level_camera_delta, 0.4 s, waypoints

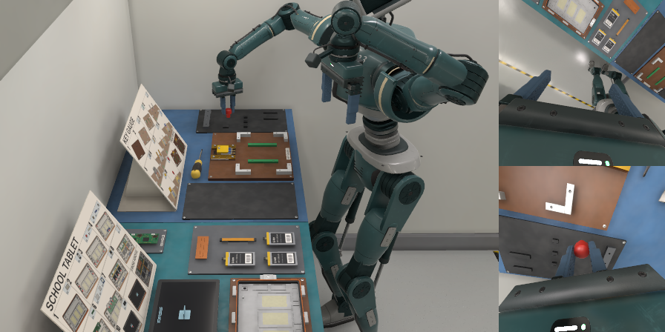R -88 1012 2030, 0 100 0, -91 0 -42, 26. L 202 588 1192, 0 100 0, -34 0 94, 110. Base. Camera 1109, 0 53 85, 100 0 0

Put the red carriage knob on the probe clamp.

R491501423500411500474 L500500500 B500500500
